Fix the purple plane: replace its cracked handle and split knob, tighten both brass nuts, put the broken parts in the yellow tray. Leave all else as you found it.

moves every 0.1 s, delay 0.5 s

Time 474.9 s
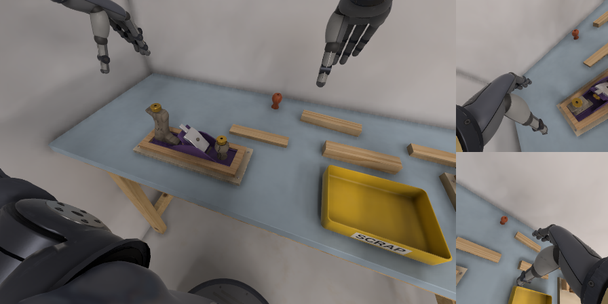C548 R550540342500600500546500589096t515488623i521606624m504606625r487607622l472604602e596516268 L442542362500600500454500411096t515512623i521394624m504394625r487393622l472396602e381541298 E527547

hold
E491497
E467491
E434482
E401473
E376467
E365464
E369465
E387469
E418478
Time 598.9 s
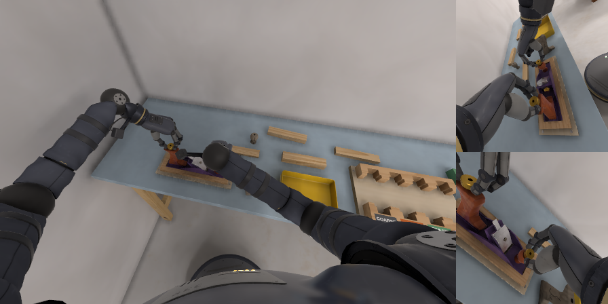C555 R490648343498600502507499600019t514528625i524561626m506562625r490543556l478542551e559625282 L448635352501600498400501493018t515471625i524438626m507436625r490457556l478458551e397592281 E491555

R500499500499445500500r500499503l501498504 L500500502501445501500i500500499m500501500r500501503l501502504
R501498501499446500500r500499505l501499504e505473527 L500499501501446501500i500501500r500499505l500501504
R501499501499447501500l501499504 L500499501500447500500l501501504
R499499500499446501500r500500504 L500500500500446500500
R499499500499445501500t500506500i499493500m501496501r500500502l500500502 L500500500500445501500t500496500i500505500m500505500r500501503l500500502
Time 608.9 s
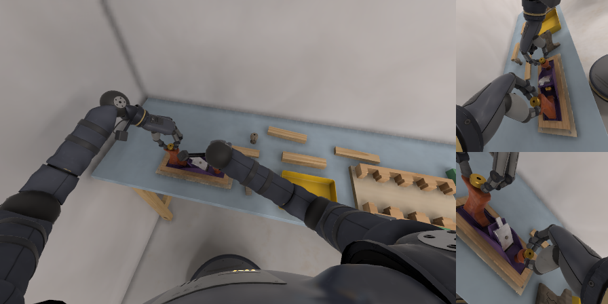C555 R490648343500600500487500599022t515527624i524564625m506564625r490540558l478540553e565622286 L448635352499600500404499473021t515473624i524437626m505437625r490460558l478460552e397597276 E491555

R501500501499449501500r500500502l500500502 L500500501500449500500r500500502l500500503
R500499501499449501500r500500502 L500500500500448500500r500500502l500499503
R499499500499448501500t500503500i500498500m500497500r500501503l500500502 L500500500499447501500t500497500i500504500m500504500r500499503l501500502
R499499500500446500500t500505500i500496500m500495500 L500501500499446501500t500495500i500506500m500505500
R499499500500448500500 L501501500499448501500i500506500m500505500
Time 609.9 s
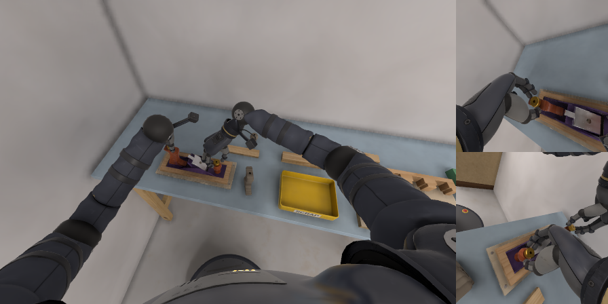C555 R490648343500600500412501452027t515526624i524568625m506568625r490540566l478539559e572598311 L447635353501600501560500420027t515475624i524433626m506433626r491460565l479460559e417615271 E491555

R501500500500520500500t501506499i499499500m500496499r500500499 L501500500499520500500t500489497i498506497m499505497r499500497l500500498
R501500500501541500500t501511498i499497499m500494498r500500497l501500497 L501500500499541500500t501486496i498507497m499507496e461498484
R500500499501551500500t501510497i499495498 L501500498500551500500m500506497l500500497
R500500499500553500500t501510497i499493498m499494498r500500497 L500500498500553500500t501486497i499507498m500506498r500500497
R500500499500552500500t502511496m499493497r500500497l501501498e522523471 L500500499500553499500t500487497i499508498m500507498l501499498
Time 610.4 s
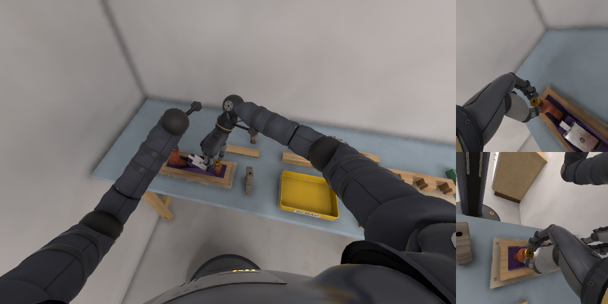C555 R490648343500600500431500428020t515528625i524563625m506564625r490540566l478539559e565595314 L447635353500600501581501441020t515473625i525438627m507438627r491460566l479461559e425616275 E491555

R500500499500552501500l501501498 L500500499500553499500t499488497r500500497l501499498
R500500499500552501500r500500497l500500498e501527472 L500500499500552499500
R500500500500552500500m500494498r500500497l500500498 L500500499500552499500r500499497l500500498
R499499500501553500500 L500500500500552499500
R499499500501553499500r499501497l500501498 L499500500500552499500r500499497l500500498
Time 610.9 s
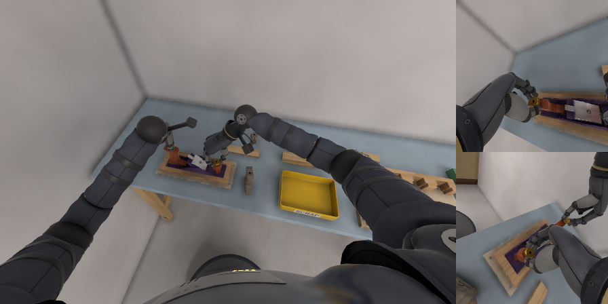C555 R490648343501600500401501489018t514530624i524564625m506563625r490540563l479539557e580601307 L447635353499600500526500403017t516471624i524439626m506438625r490460563l479460556e408613268 E491555

R499499500500553499500 L499500500500553500500
R499500500500554500500e454516487 L499500500500554500500
R499499500501543499500t501506499i499497499m500497499 L500500500499544499500t500494499i499504499m500504499
R499499500501523499500t500501500i500501500m500501500r501499501l500499501 L500500500499524499500t499500500i500501500m500501500r500500501l500500501
R500499500500496499500t500499500i500502500m500502500 L500500500500496500500t500501500i500498500m500498500
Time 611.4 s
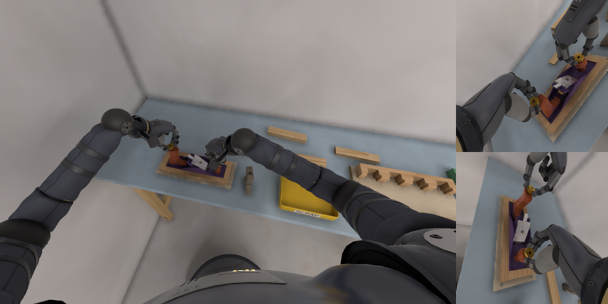C555 R490648343500600499434500575018t514530624i524563625m506562625r491540559l479540554e578615292 L448635352499600500435499424017t516471624i524439626m506438626r490459559l479459553e393602267 E491555

R500500500500468499500t501498500i500503500m500503500e531491510 L500500500500468500500t499502500i500497500m500497500
R500500500500452500500t501497500i500504500m500504500 L499500500500452500500t500503500i500496500m500496500
R500499500500447500500t500495500i500505500m500506500r500500502l501500502 L500500500500448500500t500506499i500491499m500492499r500500502l500500501e491519470
R500499500500447500500t500496500r499500503l500500503 L501500500500447500500t500504500i499492499r500500503l501502503e505526475
R500500500499447501500t500498500r499499503l500500503 L501500500500447499500t500502500i499495499m500496499r500500504
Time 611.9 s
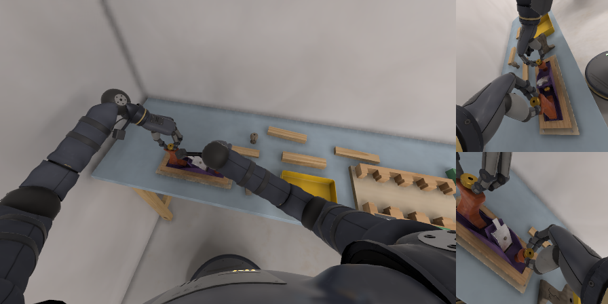C555 R490648343499600500506500600019t514529624i524563625m506562625r490541558l478541552e560623285 L448635352500600500400500492018t516472625i524439626m506438626r490459557l478459552e399595280 E491555

R501500500499447501500l500500503 L501499501500448500500i499499500r500500504l501501503
R501499500500449501500r500500502 L501500501500449500500t500499500i500501500e527522499
R500499501500449501500r500500502 L501500500500449500500r500500502l500500502
R499500501499448501500r500500502l500500502 L500501499500448501500r500500502l500500502
R499500500499447501500t501504500i500497500m500496500r500501503l500499502 L500500500499448501500t500496500i500504500m500504500r500501503l500500502
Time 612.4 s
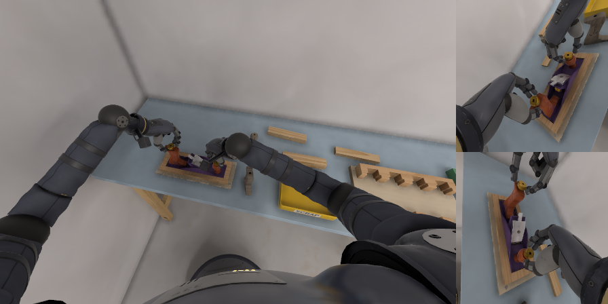C555 R490648343501600500433501574030t514524624i524569625m506569625r491540560l479540555e578614293 L447635352499600500436499423032t515477624i524430625m506430625r490459560l478460554e394603267 E491555

R499499500499447500500t501505500i500496500m500495500 L501501500499446500500t500495500
R499499500500449500500i500496500 L501500500499449501500i500505500m500504500
R499499500500467501500t500504500i500496500m500495500 L501500499499468501500t499496500i500505500m500504500
Rt500503500i500496500m500495500 L501500499499488501500t500501500i500505500m500504500
Rt500504500i500496500m500495500 Li500505500m500504500
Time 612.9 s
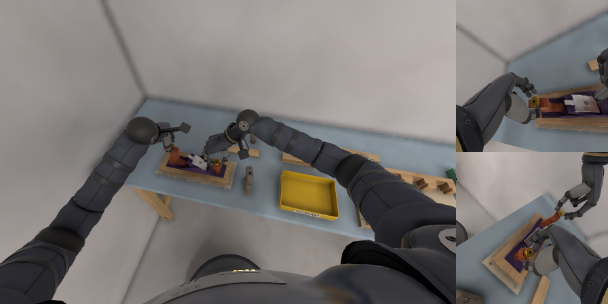C555 R490648343501600500401501488031t514523624i524570625m506570625r490539564l478540558e580601307 L447635353500600501526500403032t515477624i524429625m506429625r490459564l479461558e409614267 E491555

Rt500501500i500499500m500500499 Lt500501500i500505500m500504500
Rt501507498i499499499m500498498r500500499l501501499 Li500500499m500504500
Rt501512497i499497499m500496498r500500497l501501497 Li500499500m500502500
Rt501513496i499495498m500495498 Lt500494499i499504499m500501499r500500499
R500499499500512500500t501508498i500496499m500496499r500500497 L501500499500512500500t501490498i499507499m500503498r500500497l500500498e487499496
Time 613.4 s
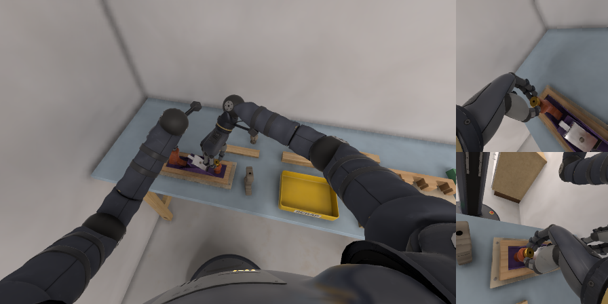C555 R490648343499600500431499428020t515529624i524565625m506563625r490540566l478539559e565595314 L447635352500600501581500442022t515473625i524436625m506435625r490460566l479461559e427617274 E491555

R500500499500533499500r500500497l501500498 L501500500500534500500t501487497i499508498m500505498l501500497
R500500499500548500500l501500498e541511483 L500500499500548500500t501490497r500500497
R500500499500552500500t501508498i499496499m500496499r500500497l500500498 L500500499500552499500t500492498i499504499m500503499r500500497l501499497
R500500499500552500500t501511497i499495499m500495498r500500497l500500498e530515477 L500500499500552499500t500491497i499505498m500504498r500500497
R500500499500551501500t502512497i499494499m500494498l500500498 L500500499500551500500t500490497i499506498m500505498r500500497l500500498
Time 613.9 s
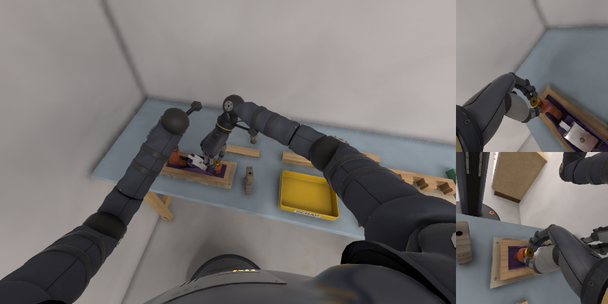C555 R490648343500600500431500428018t515530624i523564625m506563625r490540564l479540557e565595314 L447635352500600500581500442020t515473624i524437626m506438625r490460566l479461559e427616274 E491555

R500500499500550501500r500501497l500501498e509521476 L500500499500550500500t500489497i499507498m500506498r500500497l500500498
R500500499500550500500l500501498 L500500500500550499500l500500498
R499500500501552499500 L500500500500551499500r500499497l500499498
R499500500501554499500 L499500500499553499500l500499498
R500500500500555500500r499501499l500501499 L499500500499554499500
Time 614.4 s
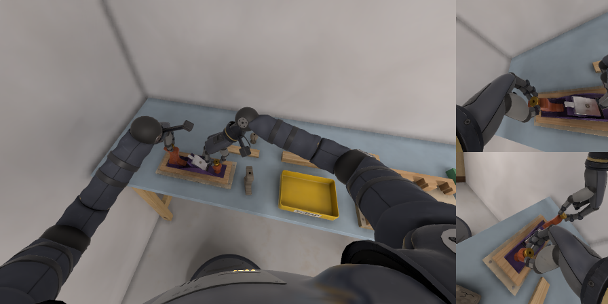C555 R490648343501600500400501500018t515530624i524564625m506563625r490540560l479540554e581601306 L447635353500600500514500401018t516471624i524438626m506438625r490460561l479460555e407613266 E491555

R500500500500555500500 L499500500500554499500m500505498r499499499l500499499
R499500500500550499500t502509498i499497499m500496499r500501500 L500500500500550499500t500492498i499505498m500504498
R499500500500532498500t500503500i500499500m500499500r501500500l500499500 L500499500500532500500t500498500i500501500m500501500r500500501
R500500500500508498500t500499500i500501500m500501500r501499501 L500499500500508500500t500501500i500499500m500499500r501501501l500501501
R500500500500479499500t501498500i500503500m500502500l500499501e521493507 L500500500500478500500t500502500i500498500m500497500
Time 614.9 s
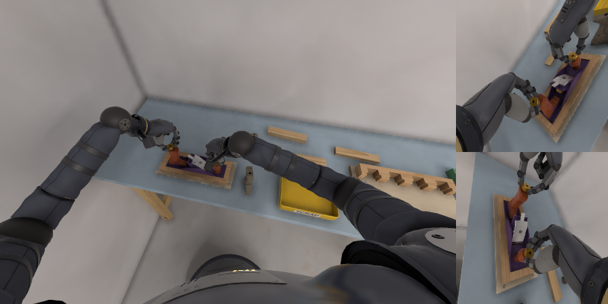C555 R490648343500600500442500581018t514530624i524563625m506562625r490541557l478541552e578614294 L448635353499600500427499432017t516471624i524439625m506438625r491459557l479460552e394602269 E491555

R500500500500457499500t501497500i500504500m500504500 L500500500500456501500t499503500i500497500m500496500
R501500500500448500500t500496500i500505500m500505500 L500500499500448500500t500504500i500495500m500495500
R501501499500446500500t500496500i500505500m500506500r499499502l501500502 L500500500500447500500t499503500i499492500m500494500r499500503l501501502e493517473
R500500500500446500500r499501505l501499505 L501500500500448500500i499494500r499501504l501501505
R500500501500447500500r499499505 L501500500500448500500
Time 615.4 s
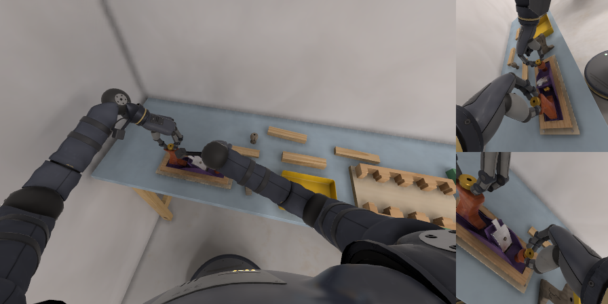C555 R490648343499600500505500600020t514528625i524563626m506563625r491541556l478541551e561622287 L448635352500600500400500491019t516472624i525438626m506438625r490459557l478459551e399596280 E491555

R501500501499449501500l500499502 L501500501501448500500r500499504
R501500500499449501500r500500502l500500502 L500500501500449500500r500499504l500500502
R500499501499449501500r500500502 L500500500500450500500l500500502
R500499501500450500500 L500500499500450500500
R499499501500449500500t500506500i500495500m500495500r500500503l501500502 L501501500499448501500t500495500i500506499m500504500r500500501l500500502
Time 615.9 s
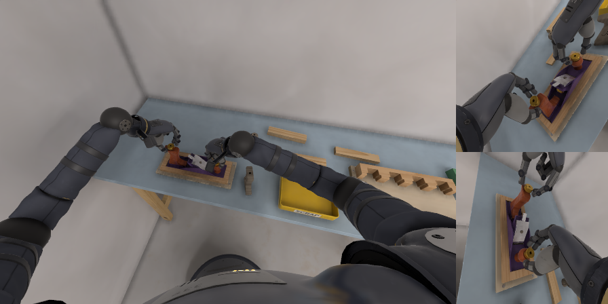C555 R490648343501600500425500566031t515523625i524570625m506570625r490540559l479540554e581611296 L447635352499600499445499416031t515476624i524430626m506430625r490460560l479461554e394603267 E491555

R499500500499446500500 L501501500499446501500
R499499500499457501500t500506500i500495500m500495500 L501500499499458501500i500506500m500504500
R500499500500479500500t500505500i500494500m500495500 L501500499499479501500t500501500i500504500m500505500
Rt500505500i500495500m500495500 Li500504500
Rt500506500i500499500m500497500 Li500505500m500505500
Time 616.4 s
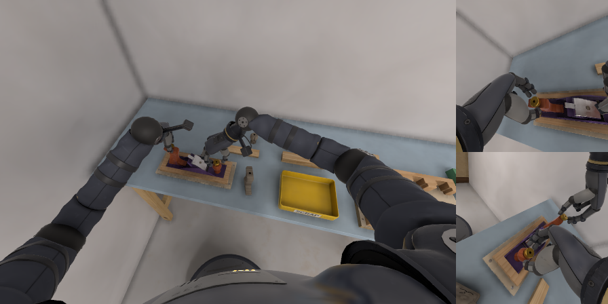C555 R490648343501600501402501478033t515523625i524570625m506570625r490540564l478540558e579599309 L447635353501600501535500406032t515477624i524429626m506429625r490460565l479461559e409614268 E491555

R500500499500500500500t501505498i499497499m500498499 L501500499499500500500i500502500m500505500
Rt502510496i499496498m500496497r500500497l500500498 Li500499500m500502500
Ri499495498 Lt500495499i499502499m500501499l500500499
Rt501511497i499494498m500495498r500500497l500500497 Lt501491498i499505499m500503498r500500498l500500497
Rr500500497 Lt501487497i499507498m500505497r500500497l501500497
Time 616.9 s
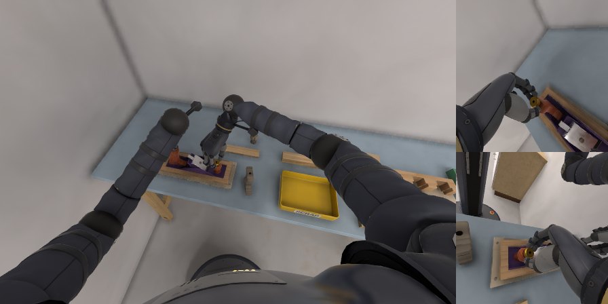C555 R490648343500600500431500428019t515529625i524564626m506564626r490540566l479539559e565594315 L447635352500600501581500442022t515474624i524437625m506436625r490460566l479461560e425616275 E491555

R500499499i499495499r500500497l501501498 Lt501493499i499505499m500504499
Rr500500497l501501498 Lt501493498i499506498m500505498r500500497l501499497
Li499505498r500500497
Rr500501497l500500498 Lt501492498i499506498
Lt501491498m500506498r500500497l500500498
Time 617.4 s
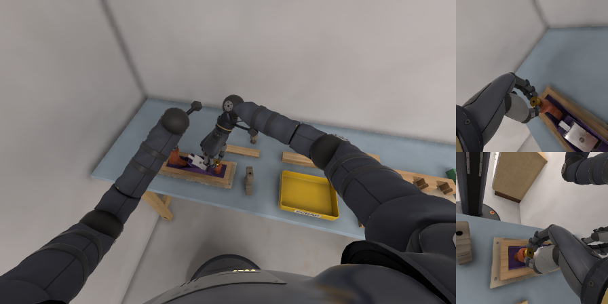C555 R490648343500600500431500428018t515530624i524563625m506563625r490540563l479540557e565594315 L448635352500600500581500442019t515472624i524437625m506437625r490460565l478461559e426615275 E491555

R500499499500504500500r500501497l500500498 L500500499500504500500t501490498i499507498l500500498
R500499499500523500500e522504494 L500500500500523500500r500499497l500500498
R500500499500542500500 L500500500500543500500t500492498i499506498m500504498l500499498
R501500499500551500500m500496499r500501499l500501499 L500500499500551500500t500493498i499504499m500503499e453493480
R500500499500552500500t503513497i499494499e535513478 L500500499500552499500t500491498i499505499m500504499r499499499
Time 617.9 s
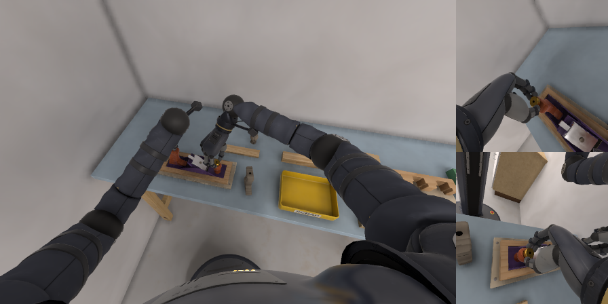C555 R490648343500600500431500428018t515530624i524563625m506563625r490540560l479540554e565594315 L448635352500600500581500442018t515471624i524438625m506438625r490460561l479460555e426615275 E491555

R500500499500550501500t503514496i499494498m500494498r499501499l500501499 L500500499500550499500t500490497i499506498m500505498r499499499l500499499
R500500499500549501500t504515496i499493498r499501499e516517478 L500500499500548499500
R500500499500549500500 L500500499500548499500r500499499
R499500499501550499500m500493497 L500500499500550499500
R499500499501552499500 L500500499500552499500
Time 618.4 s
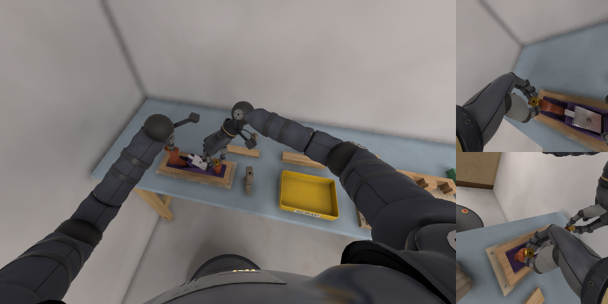C555 R490648343501600500404501472018t514530624i524563625m506563625r490541557l479541552e578597310 L447635353499600499541500409018t515471624i524438625m506438625r490459557l479459552e412614269 E491555

R499500500501553500500 L499500500500552499500
R499500500501553500500 L499500500500552499500
R500500500500554499500 L500500500500553500500
R500500500500545499500t502508498i499496499m500497499 L500500500500545499500t500494499i500503499m500503499
R499499500500526499500t500501500i500499500m500499500 L500499500500525499500t500499500i500501500m500501500
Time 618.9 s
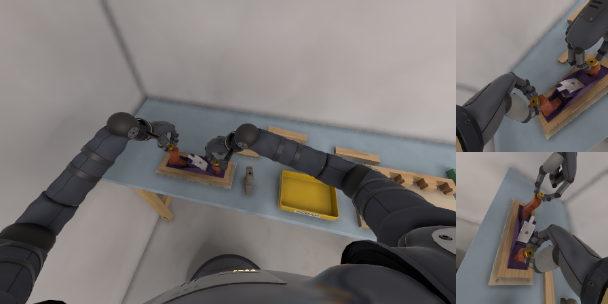C555 R490648343500600499419501559017t514530624i524563625m506563625r490542556l478542551e584607299 L448635352499600499452499412018t515471624i524438625m506438625r490458556l478458551e395604266 E491555

R500499500500499499500t500499500i500501500m500501500 L500499500500499500500t500501500i500499500m500498500
R500500500500471499500t500498500i500503500m500503500e528490509 L500500500500471501500t499503500i500497500m500497500
R500500499500453499500t500497500i500504500m500504500 L500500499500452501500t499503500i500496500m500496500
R500500499500447500500t500494500i500507500m500506500r500499502l500499501 L500500499500447500500t500504500i500496500m500496500e491522468
R501500500500446500500i500505500r500499504l501498503 L501499500501448499500t500501500e504527473
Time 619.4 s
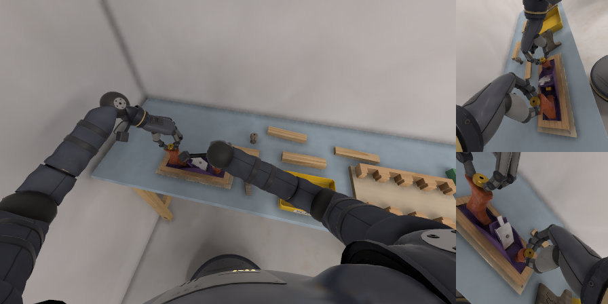C555 R490648343499600500500500600017t515530624i524563625m506562625r490542556l478542551e564620290 L448635352500600500401500486018t516471624i524438625m506438625r490458556l478458551e398595279 E491555

R501500501500447500500t501497500l501498506 L501500501501448500500t500501500i500496500m500496500r500500503l500502504
R501500501500448501500r500499506l500500504 L500500501500448500500r500501504l500501503
R501500501500450501500l500500502 L500500500500449500500t500501500r500500505l501502506
R501500501500451501500r500499505l500500502 L500500500500451500500r500500504l500501503
R500500501499451500500r500500502 L500500500500451501500r500500504l500500503
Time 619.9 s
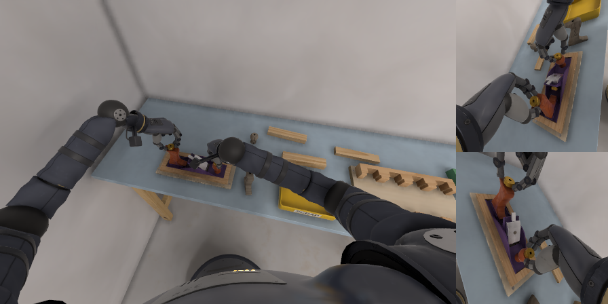C555 R490648343500600500451501587026t514526625i524567626m506567626r490542556l478542551e577614294 L447635352499600499421499439026t515475624i524434625m506434625r490458556l478458551e394600270 E491555

R500499501499450500500t500503500i499497500m500498500r500500502l501499503 L500500500499450501500t500499500i500501500m500501500r500502505l500501503
R500499501499448500500t500507500i499494500m500495500 L501501500499448501500t500496500i500505500m500505500
R499500500500447500500i500494500m500495500r500500501 L501501500499447501500r500501502
R499499499500462501500t500506500i500494500m500494500 L501500499499461501500i500505500m500505500
R500499499500483501500t500505500i500494500m500494500 L501500499499483501500t500497500i500505500m500505500
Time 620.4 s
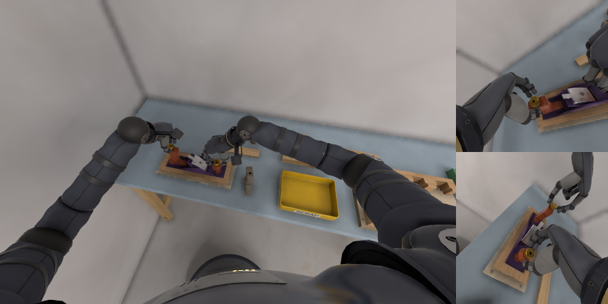C555 R490648343500600501401500511033t515523625i524570626m506570626r490540564l478540557e584600306 L447635352501600500503500400031t515476624i524430625m506430625r490458561l478460556e403612265 E491555

R500500499500496500500t500500499i500494500m500494500 Li500505500m500505500
Rt500505499i500498499m500498499 Lt500502500i500505500m500505500
Rt501511497i499497498m500497498r500500498l500500499 Lt500499500i499501500m500501500
Rt501517496i499496498m500496497r500500497l501500497 L501500500500500500500t500494499i499503499m500503499r500500499l501499499
Rt501516495i499494498 Lt501489498i498505498m500504498r500500497l501499498
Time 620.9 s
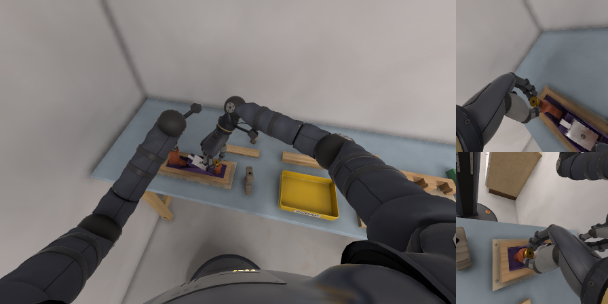C555 R490648343500600500428500430021t515528625i524564626m506565626r490540566l479539559e567593315 L447635352501600500579500439023t515473624i524435625m506435625r490460566l478461559e426616273 E491555

R501500500t501515496i499493498m500494498r500500497l501501497 Lt501488497i499506498m499506497l501499497
Rt501514496r500500497l501500497 Lt501488497i499508498m499508497r500500497
R500500500 Lr500500497l501500498
Rm500493497r500500497l500500498 Lr500500497l500500498
Lt501488497r500500497l500500498
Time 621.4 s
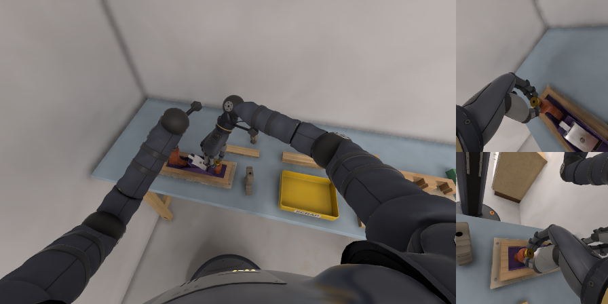C555 R490648343500600500431500428018t515529625i524562625m506563625r490540564l479539558e566593315 L447635353500600500581500442020t515473624i524438626m506438626r490460566l478461559e427616274 E491555

R500500500500507500500r500501497l500501498 L501500499500507500500
R500500500500527499500e525504493 L500500499500527500500r500499497l500499498
R501500500500545500500 L500500499500545500500
R501500500500551500500r500501498l500501499 L500500499500551500500e454493481
R500501500500550500500e532512479 L500500499500550500500r500499498l500499498
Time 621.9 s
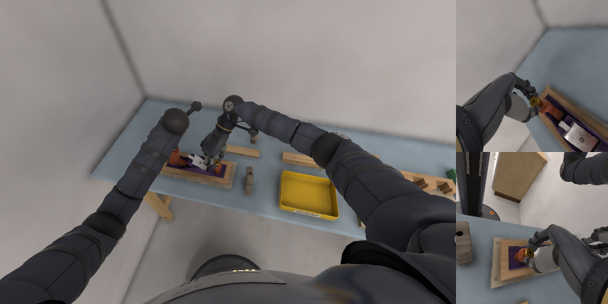C555 R490648343500600500431500428017t515530624i524562625m506563625r490540560l479539554e566593316 L448635353500600500581500442017t515471624i524439626m506438626r490460561l479460555e427616274 E491555

R500501501501548500500 L500500499500548500500
R501500500501546501500t502514496r499502499l500501499 L500500499500546499500
R501500500500546501500 L500500499500547499500t499489497r499499499
R500501501500548500500e494526480 L500500500500548499500
R500501501500551499500 L500500500500550500500
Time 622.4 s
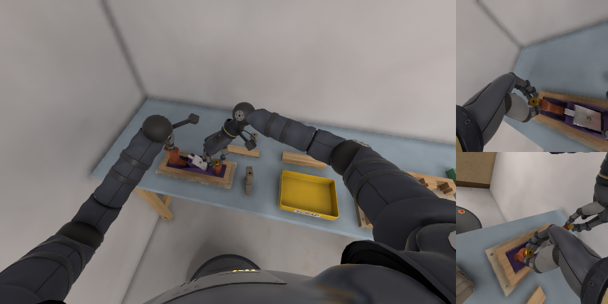C555 R490648343501600500403501475017t515530624i524562625m507563625r490541557l479540552e579596311 L447635353500600500538500408017t516471624i524439626m506439626r490459558l479459553e413615268 E491555

R500500501500553500500 L499500500500552500500
R500500501501554500500 L499501500499554499500
R500500501501555499500 L499500500499555499500
R500500501500546499500t501508498i499496499m500497499e456516491 L499500500500546499500t500493499i499504499m500504499
R500500501500526499500t500501500i500499500m500499500 L500500501500525499500t500499500i500501500m500501500
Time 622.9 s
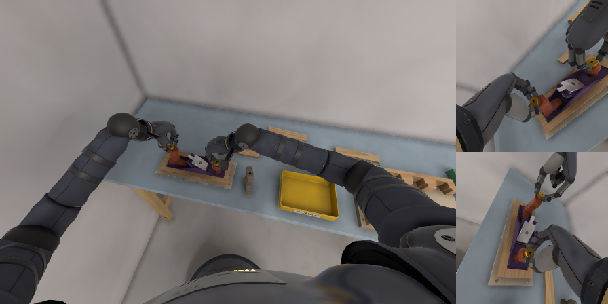C555 R490649343500600499419500558017t515530624i524562625m507563625r490543556l478542551e585605300 L448635352499600500453500412017t515471624i524439626m506439626r490458556l478458551e396606265 E491555

R501500501500499499500t500499500i500502500m500502500 L500500501500498500500t500501500i500499500m500499500
R501501500500470499500t500498500i500503500m500503500 L500500500500470501500t499503500i500497500m500497500
R501501500500452499500t500497500i500505500m500504500e544481513 L500501500500453501500t499503500i500496500m500496500
R500500500500447500500t500495499i500507500m500506500r500499502l500499501 L500500500500448500500t500506500i500491500m500492500r500501502l500501501e488517469
R500499500499447500500r500498504l500498504 L500499500501448500500t500503499i499493499m500493499r500501504l500501504
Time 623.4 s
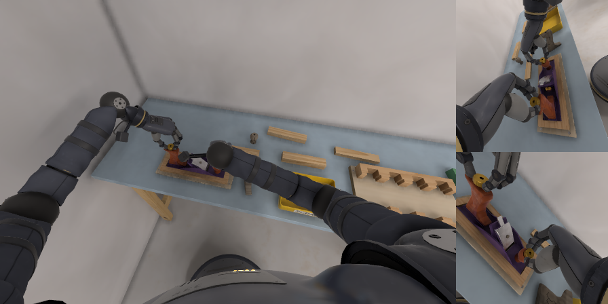C555 R490648343499600500500500600018t515529625i524562625m507563625r490543556l478542551e565619292 L448635352500600500401500487017t515471624i524439626m506438626r490458556l478458551e399596279 E491555

R500500499499448500500t500498500r501497505l501497504 L500500500501448500500t500502500m501496500l500501503
R500500500500449501500r500499506l501499505 L501500500500450499500m501499500r500501506l501501505
R500499500499451502500 L501499501500452499500
R500499501499453501500r500500504l500500502e497474523 L500499501500453500500r500501505l500500503
R500499501500453501500l500500502 L500500500500453501500i500501500r500500502l500500502
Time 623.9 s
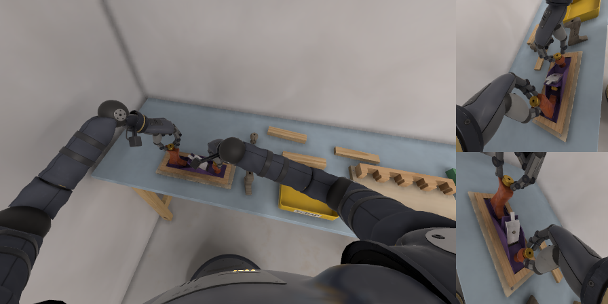C555 R490648343501600500451500587027t515525625i524567625m507567625r490543556l478542551e578612296 L447635353499600499421499439026t515475625i524434626m506433626r490458556l478459551e394600270 E491555

R500499501500452501500r500500502 L500501500499452501500r500500502l500500502
R499499500499451501500t500506500i499495500m500495500l501500502 L501501500499451500500t500494500i500504501m500506500l501501502
R499499500499448500500r500500501 L501501500499448500500r500500501
R499499500500456500500t500506500i500495500 L501500500499456501500i500505500m500506499
R499499500500476500500t500506500i500495500m500495500 L501500499499476502500t500495500i500507500m500506500
